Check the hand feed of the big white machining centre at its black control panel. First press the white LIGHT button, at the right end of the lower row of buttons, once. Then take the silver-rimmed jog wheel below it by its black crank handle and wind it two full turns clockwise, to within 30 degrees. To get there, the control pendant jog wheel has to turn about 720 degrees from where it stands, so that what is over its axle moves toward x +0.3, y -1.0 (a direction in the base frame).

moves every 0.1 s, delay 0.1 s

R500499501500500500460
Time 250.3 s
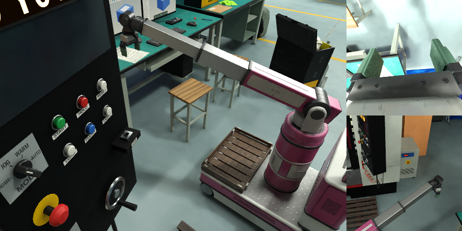C540 R434664585500600500437500422094e457622579

R502498497500500500460
R504496491501500501460
R508493479501500503460
R512490467502499505460
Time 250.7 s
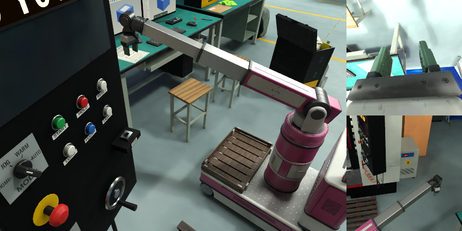C540 R435663582499600501437500422039e458621577

R515487457503499506475
R517485451504499507500
R518484449505499508500
R518484449505498508500
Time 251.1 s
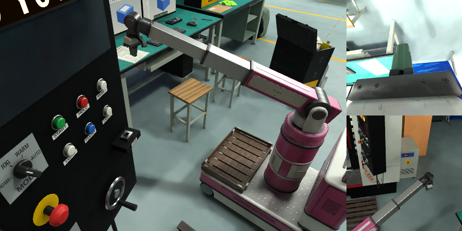C540 R441658564490599506438498421000e468618559

R518484449505498509500
R518484449505498510500
R518484449505498510500
R517484449506499510500
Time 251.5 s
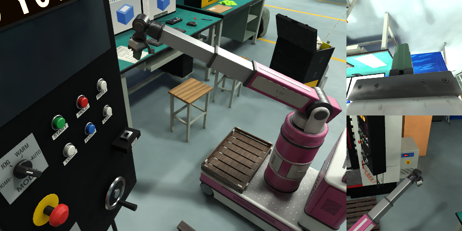C540 R449652542477596513441497419000e482614536

R517483449506499510500
R517484449506498510500
R517484450506498511500
R517484450506498511500
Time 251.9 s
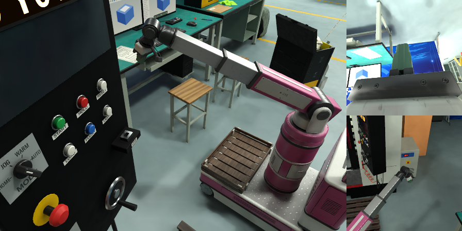C540 R456645520463590521443496418000e495611513

R518483449506498511500
R517483449506498512500
R517483449506498512500
R517483449507497512500
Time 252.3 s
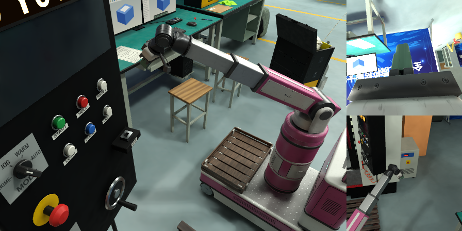C540 R463638498448580528446494416000e509610491

R518483449507497512500
R518483450507498512500
R517482450506498512500
R517482449506498512500
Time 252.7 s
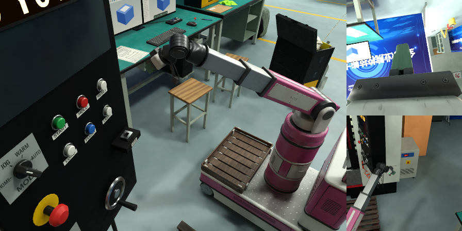C540 R470632476434567534450494414000e523610469

R518482449506498511500
R517482449507498511500
R516483449507498511500
R516483448506498512500
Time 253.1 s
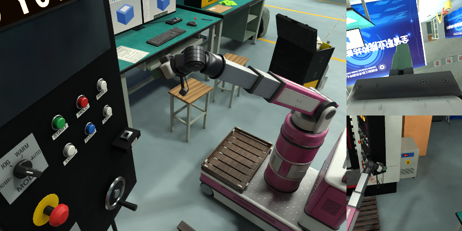C540 R478625454423551538453495412000e534611448

R515483448506498511500
R514483448506498511500
R513483447506498511500
R512483447506498510500
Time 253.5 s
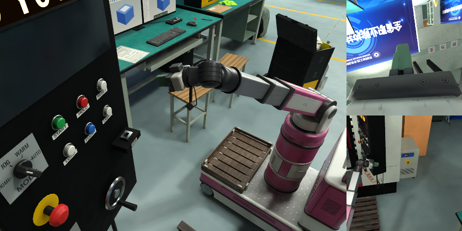C540 R484618432415535540456496410000e543612427

R510484446506498510500
R509485446505498510500
R508485445505498509500
R506486445505498508500
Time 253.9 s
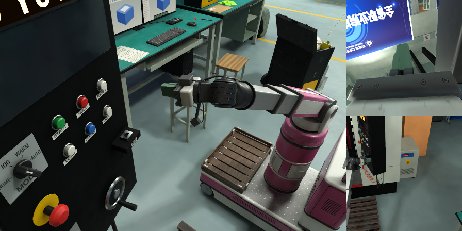C540 R488612408410519540459497409000e549613406

R503486445505498508500
R500487445504498508500
R497488445504499507500
R494489445503499506500
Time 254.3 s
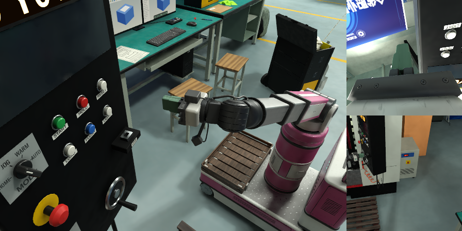C540 R489607384408505538462499408000e551614385

R488489449502499504500
R480490455
R472490466
R465490478
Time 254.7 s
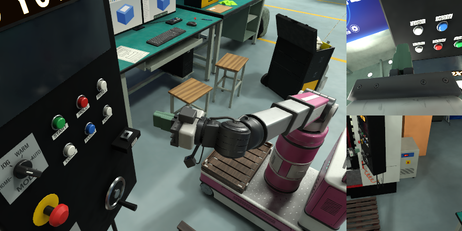C540 R483603363407500538462500407000e545612364

R467491490
R476494498
R487496502
hold
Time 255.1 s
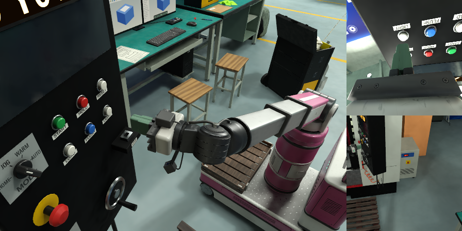C540 R471601359407500538462500407000e533609358

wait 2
R500498501
hold
R500496502
R500496503
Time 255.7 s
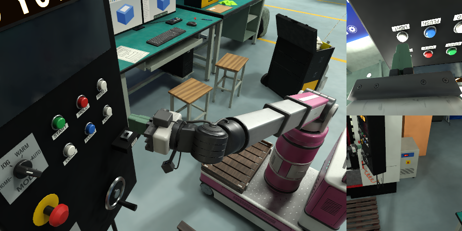C540 R470600359407500538462500407000e532609358

hold
hold
hold
R496498504
R491498507
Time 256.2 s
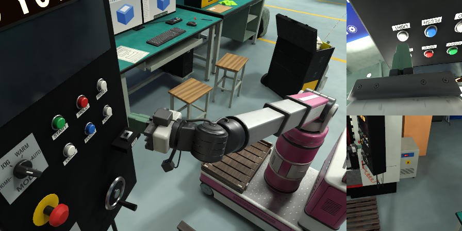C540 R470600359407500538462500407000e532609358

R483497511
R478496513
R478496512
R481497510
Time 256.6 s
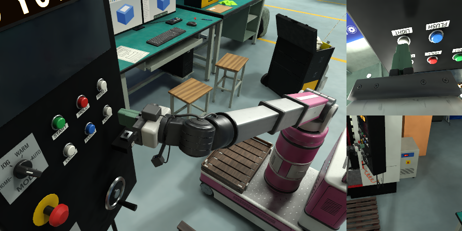C540 R463599363407500538462500407000e526608361

R486498508
R489498507
R491498506
R493498505
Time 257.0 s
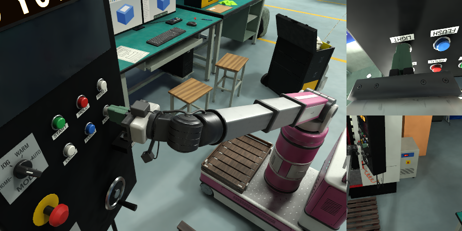C540 R457599366407500538462500407000e520608364

R496498503
R496498503
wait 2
R503498500
R511499497
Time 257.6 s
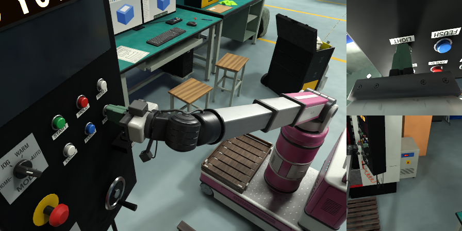C540 R456599366407500538462500407000e518608364

R524502490
R535507485500500500540
R540515481500500500540
R536523481500500500540
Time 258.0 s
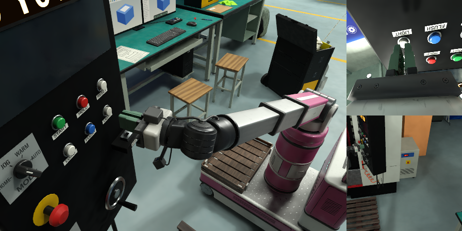C540 R467602361407500538462500407021e527609360

R528533482500500500527
R520541484
R512548486
R506553488
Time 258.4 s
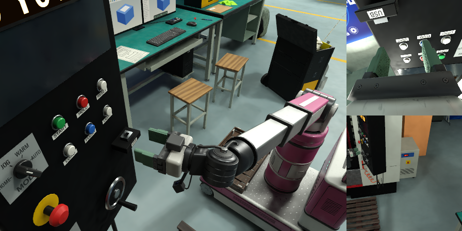C540 R478617353407500538462500407064e538622354

R503554488
R503554488
R502555488
R502555489
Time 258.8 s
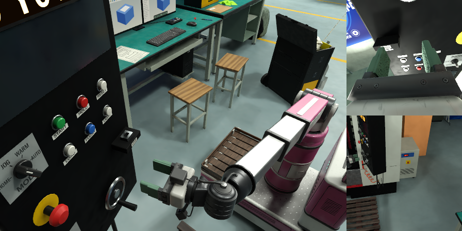C540 R480640347407500538462500407064e540643349

R500554490
R497553491
R492550494
R488544497
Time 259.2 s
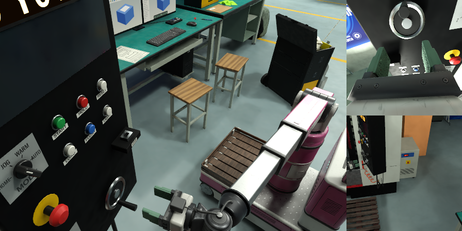C540 R479664343407500538462500407064e540664344

R486529501
R488515503
R493505503
hold
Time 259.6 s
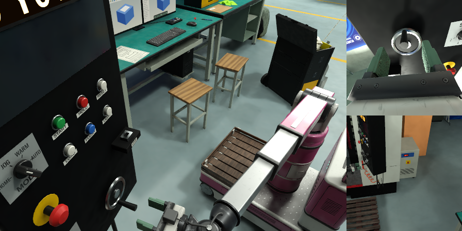C540 R474675343407500538462500407064e536676344

hold
hold
R496498503
R491498506
R484498509
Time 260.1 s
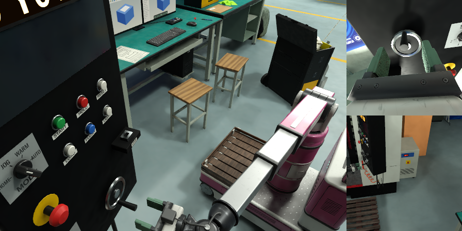C540 R472675343407500538462500407064e535677344

R478498511
R475498512
R475498511
R481498509
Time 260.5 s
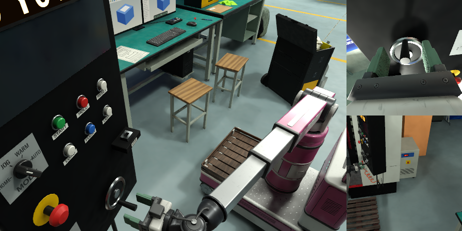C540 R463675347407500538462500407064e527677347

R488498506
R494498504
hold
hold
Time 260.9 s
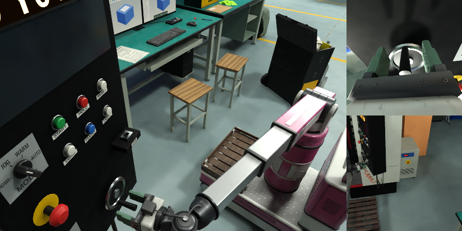C540 R459675349407500538462500407064e521676349

R501498501500500500460
R501498501500500500460
R500498501500500500460
R500498501500500500460
R500498501500500500490
